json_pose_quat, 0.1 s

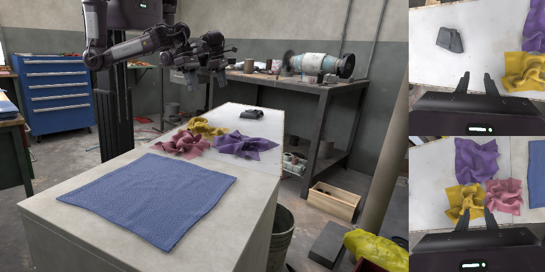R 436 -119 996, 32 0 -95, 0 -100 0, 33. L 456 144 984, 25 11 -96, 1 -99 -11, 33. Base. Camera 910 -1006 1160, -40 85 -34, 90 44 4
{"right": {"position": [0.436, -0.119, 0.996], "rotation": [0.000, 0.987, -0.002, 0.163], "gripper": 0.033}, "left": {"position": [0.456, 0.144, 0.984], "rotation": [0.056, -0.991, 0.000, -0.124], "gripper": 0.033}, "base": [0.000, 0.000, 0.000]}

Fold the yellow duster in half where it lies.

{"right": {"position": [0.425, -0.131, 0.982], "rotation": [0.001, 0.990, -0.002, 0.138]}, "left": {"position": [0.438, 0.121, 0.973], "rotation": [0.040, -0.994, 0.004, -0.104]}}
